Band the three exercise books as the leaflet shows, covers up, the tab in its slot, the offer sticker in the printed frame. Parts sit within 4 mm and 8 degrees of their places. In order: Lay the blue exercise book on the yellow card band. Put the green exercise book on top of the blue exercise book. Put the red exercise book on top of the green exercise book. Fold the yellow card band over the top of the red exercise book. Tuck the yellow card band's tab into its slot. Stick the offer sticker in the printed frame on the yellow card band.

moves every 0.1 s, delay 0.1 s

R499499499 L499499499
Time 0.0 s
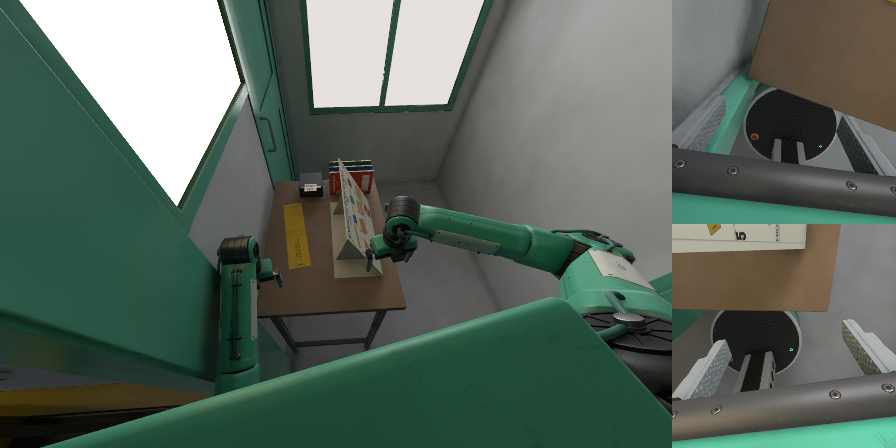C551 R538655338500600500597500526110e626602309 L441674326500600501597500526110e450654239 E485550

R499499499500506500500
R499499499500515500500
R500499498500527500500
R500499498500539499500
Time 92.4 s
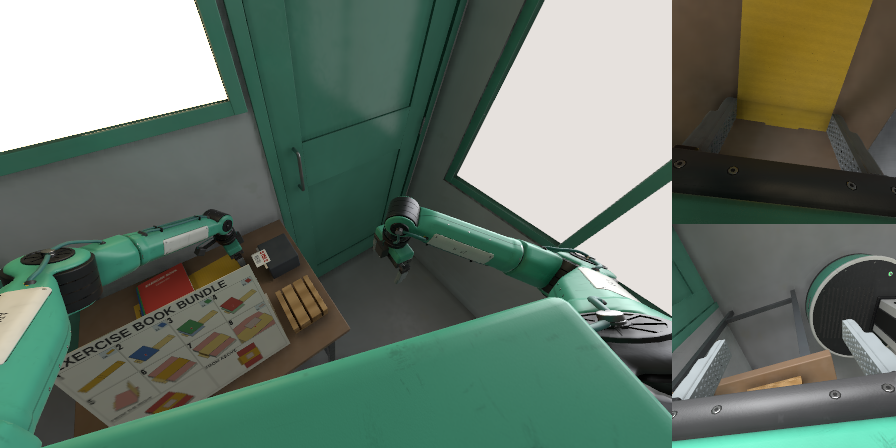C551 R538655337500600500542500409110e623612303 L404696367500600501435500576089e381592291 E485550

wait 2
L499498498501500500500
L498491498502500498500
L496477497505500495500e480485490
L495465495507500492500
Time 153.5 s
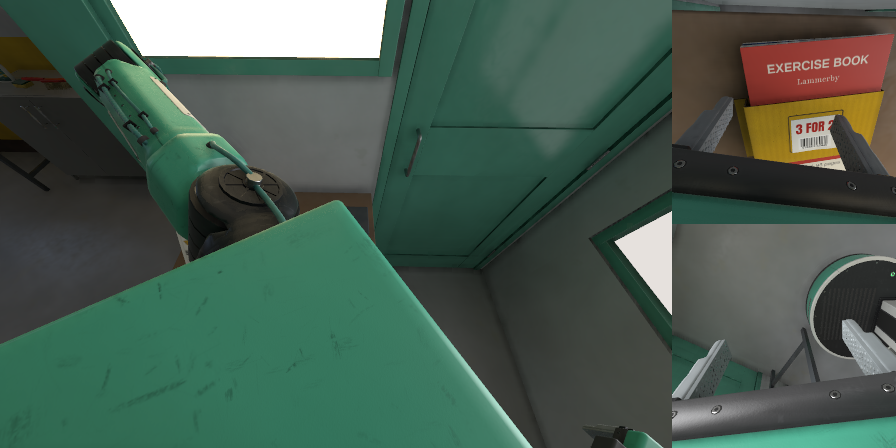C555 R614654223500600500424500436110e604611132 L403678409514599498598486485096e405548360 E560554

L480464475
L481465476
L485472481
L489480486
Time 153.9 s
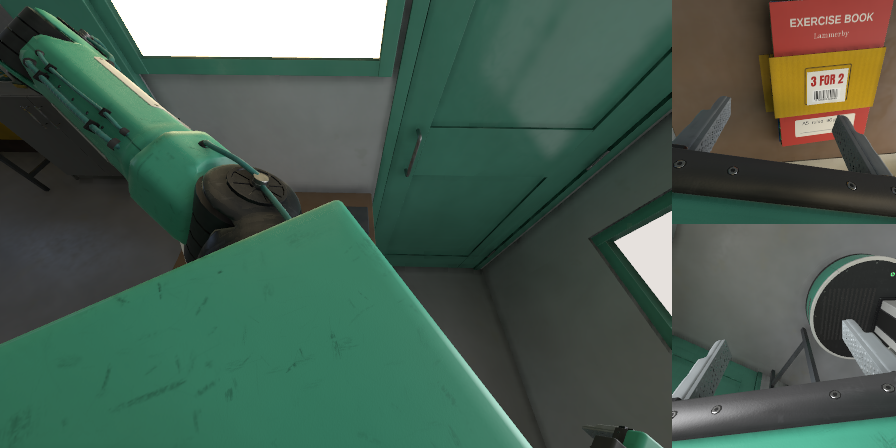C554 R614654223500600500424500436110e604611132 L395664400514599498598486485100e396536348 E560554

L494490492e493494488
hold
hold
L500499499
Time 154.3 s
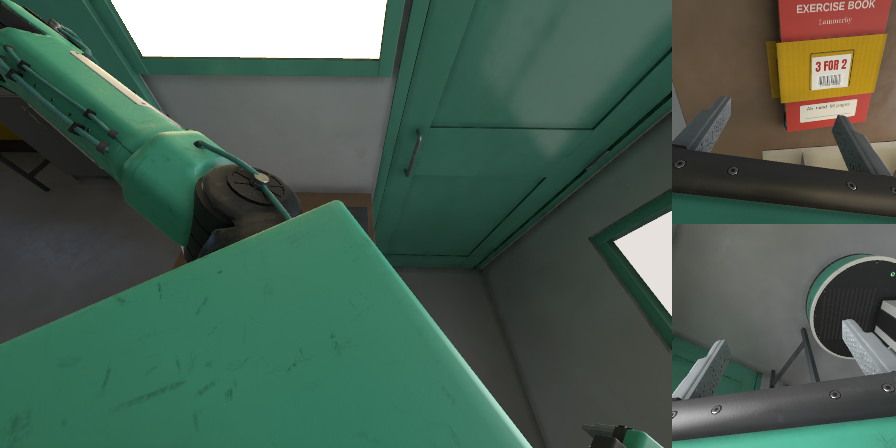C554 R615654224500600500424500436110e604611132 L393661397514599498598486485100e393532342 E560554

hold
hold
hold
hold
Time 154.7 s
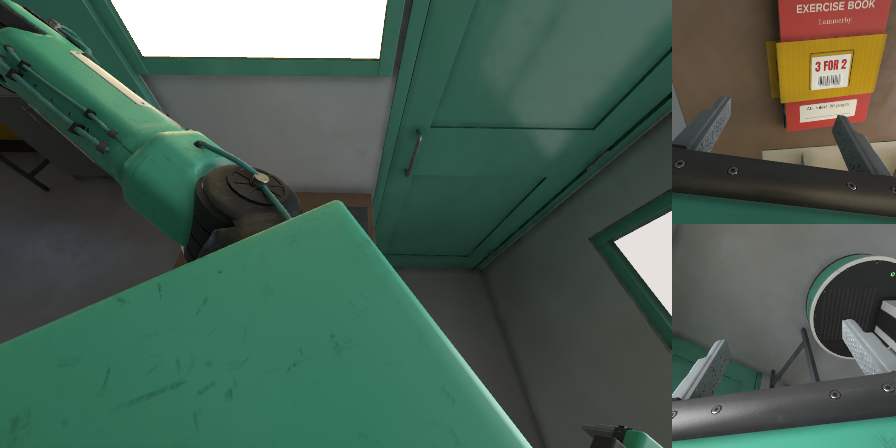C554 R614654223500600500424500436110e604611132 L393661397514599498598486485100e393532342 E560554

hold
hold
hold
hold
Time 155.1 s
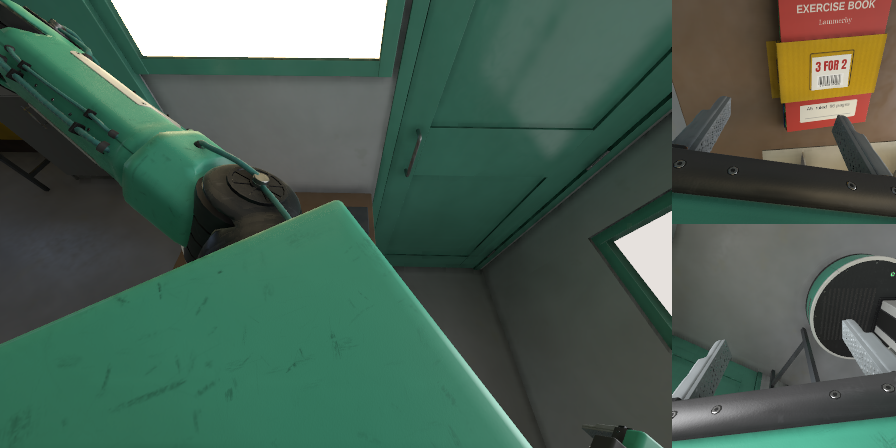C555 R614654224500600500424500436110e604611132 L393661397514599498598486485100e393532343 E560554

done
